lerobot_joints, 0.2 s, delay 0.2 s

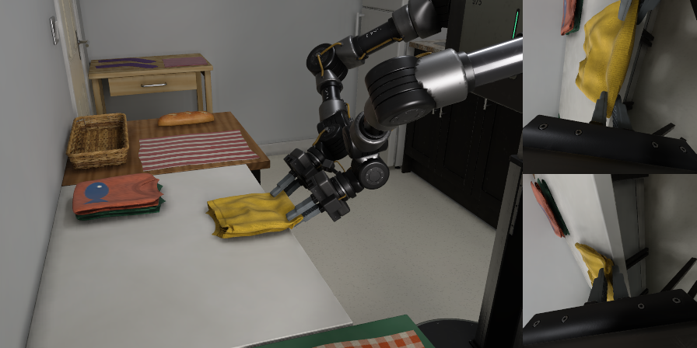R joints 60 33 -116 102 27 -56 -6, 574 -134 20, 80 23 -55, -55 -5 -83, 11. L joints 77 -6 -130 89 -50 -69 95, 564 -4 20, 83 -9 -56, -56 -4 -83, 11. Torso joints 800. Base. Camera 820 977 574, -17 -90 -40, -98 19 -2
{"right_j1.pos": 59.7, "right_j2.pos": 32.5, "right_j3.pos": -116.4, "right_j4.pos": 102.5, "right_j5.pos": 27.1, "right_j6.pos": -55.6, "right_j7.pos": -6.0, "right_grip.pos": 10, "left_j1.pos": 76.7, "left_j2.pos": -6.5, "left_j3.pos": -130.1, "left_j4.pos": 89.0, "left_j5.pos": -50.2, "left_j6.pos": -68.8, "left_j7.pos": 94.9, "left_grip.pos": 10, "t1.pos": 800.2, "forward.pos": 0.0, "left.pos": 0.0, "turn_left.pos": 0.0}

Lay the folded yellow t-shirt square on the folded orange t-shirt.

{"right_j1.pos": 59.7, "right_j2.pos": 32.6, "right_j3.pos": -116.2, "right_j4.pos": 102.4, "right_j5.pos": 26.8, "right_j6.pos": -55.4, "right_j7.pos": -5.8, "right_grip.pos": 5, "left_j1.pos": 77.0, "left_j2.pos": -6.5, "left_j3.pos": -130.4, "left_j4.pos": 88.8, "left_j5.pos": -49.7, "left_j6.pos": -68.5, "left_j7.pos": 94.7, "left_grip.pos": 5, "t1.pos": 800.1, "forward.pos": 0.1, "left.pos": 0.0, "turn_left.pos": 0.0}
